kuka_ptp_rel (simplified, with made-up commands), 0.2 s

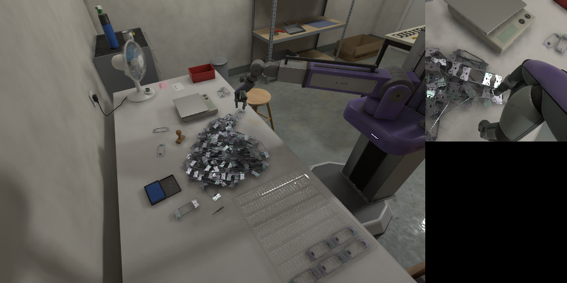R joints 33 93 103 2 -70 43, 624 -330 126, 16 41 -90, 36 -87 -33, 25, tips 15 17 122, 15 78 123, 6 36 87, -8 32 78, -18 32 70. Torso joints 554. Base. Camera 964 644 819, -12 -73 -68, -97 24 -9

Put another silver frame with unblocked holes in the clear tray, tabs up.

PTP_REL {A1 3.69, A2 -0.21, A3 -1.9, A4 1.52, A5 1.50, A6 -3.69}
GRIP(24.2)
